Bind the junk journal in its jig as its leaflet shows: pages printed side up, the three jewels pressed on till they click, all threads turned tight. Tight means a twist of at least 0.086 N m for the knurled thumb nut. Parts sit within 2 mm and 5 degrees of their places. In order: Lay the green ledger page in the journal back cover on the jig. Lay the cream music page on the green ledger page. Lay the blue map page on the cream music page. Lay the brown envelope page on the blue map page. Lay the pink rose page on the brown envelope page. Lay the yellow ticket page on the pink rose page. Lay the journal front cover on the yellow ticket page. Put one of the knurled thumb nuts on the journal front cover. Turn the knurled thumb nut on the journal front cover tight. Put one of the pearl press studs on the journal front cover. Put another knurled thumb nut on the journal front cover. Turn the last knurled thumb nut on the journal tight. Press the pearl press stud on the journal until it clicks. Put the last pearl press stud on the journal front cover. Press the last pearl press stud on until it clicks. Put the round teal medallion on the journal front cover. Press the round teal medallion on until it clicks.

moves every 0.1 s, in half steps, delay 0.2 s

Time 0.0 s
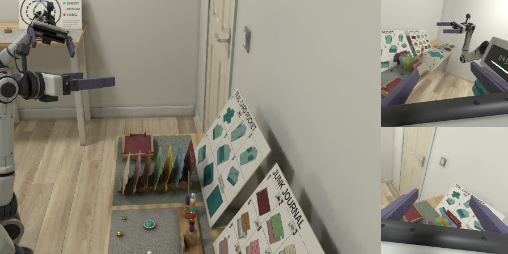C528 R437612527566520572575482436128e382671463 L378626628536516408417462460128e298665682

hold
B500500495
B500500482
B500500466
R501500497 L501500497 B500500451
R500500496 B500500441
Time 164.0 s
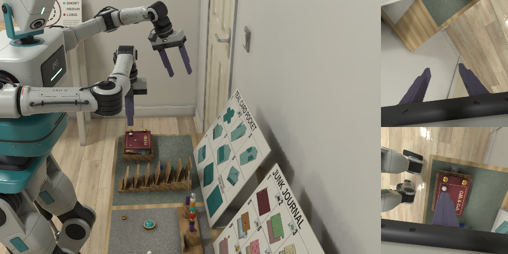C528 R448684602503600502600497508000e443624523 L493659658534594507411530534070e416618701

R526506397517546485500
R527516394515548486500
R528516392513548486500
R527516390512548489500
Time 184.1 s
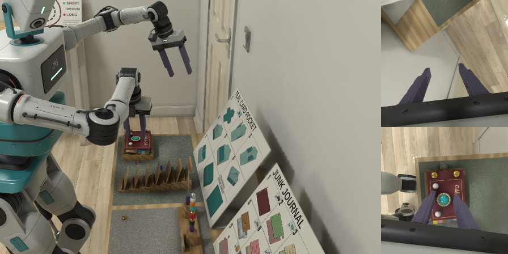C528 R452697599502598518599500489044e442636513 L493659658534594507411530534070e416617701

R499498494477500503460
R500500496487500500460
R499500498496500500460
hold
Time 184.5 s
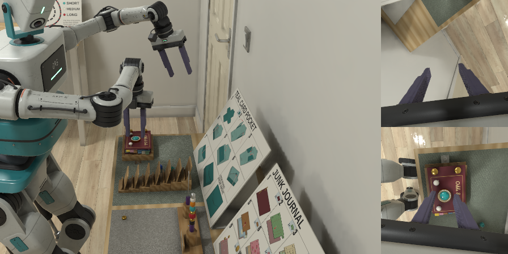C528 R452697598500600500599500489044e442632523 L493659658534594507411530534070e416617701

R500500500502500499477
hold
R500500500500500500500
R500506500
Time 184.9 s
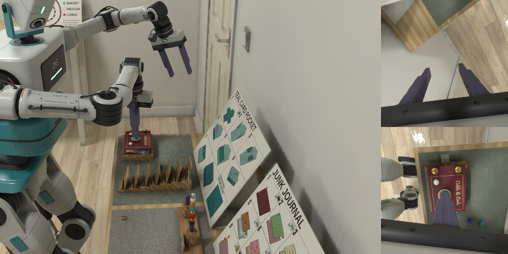C528 R452697598500600500599500489000e442632523 L493659658534594507411530534070e416617701

R500514500
R500516500
R500516500
R500524500
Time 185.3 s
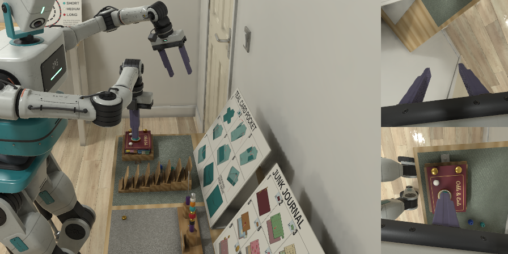C528 R452698598500600500599500489000e442633523 L493659657534594507411530534070e416617701

R500528500
hold
hold
R502502495
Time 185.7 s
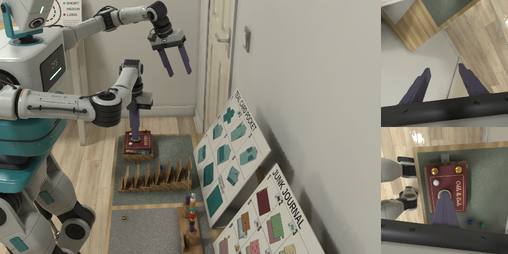C528 R452698598501600500599499489000e442633523 L493659657534594507411530534070e416617701

R503476485502504499540
R509448464507518492540
R512434444513530486540
R517442428516540483540
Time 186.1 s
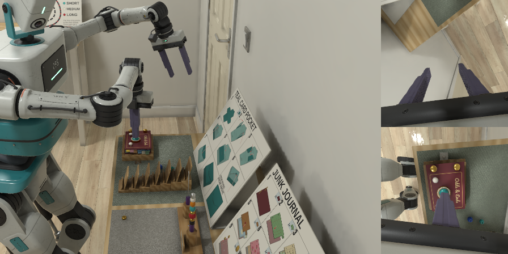C528 R453693594503600502599497483000e443630518 L493659658534594507411530534070e416617701

R520452420518548482540
R521452413519554484530
R521452409516556487500
R519452405512556492500
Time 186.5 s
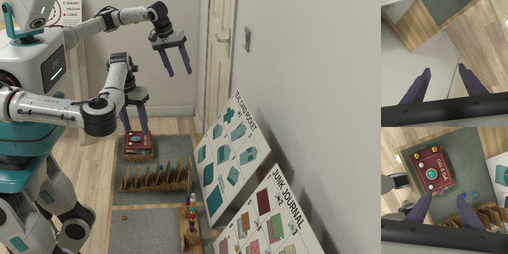C528 R457679574521597513582489444070e440626494 L493659658534594507411530534070e416617701

R517452406510556497500
R516452404511554499500
R516452404511552499500
R516454404509550500500
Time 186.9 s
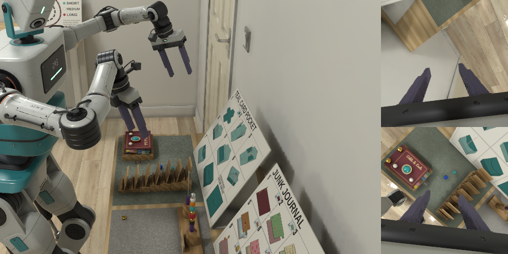C528 R460670556529595512556493417070e432623475 L493659658534594507411530534070e416617701

R515456411509546500500
R511466429506538499500
R509478451504526500500
R505488475500514500500
